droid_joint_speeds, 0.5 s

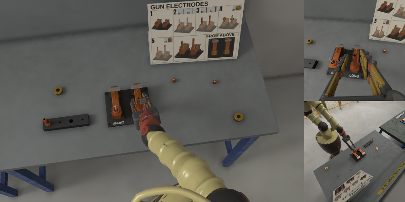R joints -5 -44 71 110 -117 13 -54, 532 -8 186, 75 -13 -65, -16 -99 2, 37. Torso joints 274. Camera 38 174 1428, 35 -17 -92, -44 -90 0

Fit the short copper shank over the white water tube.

[-0.48, 0.48, -0.60, 0.13, 0.50, 0.24, -0.22, 0.71, 0.000]
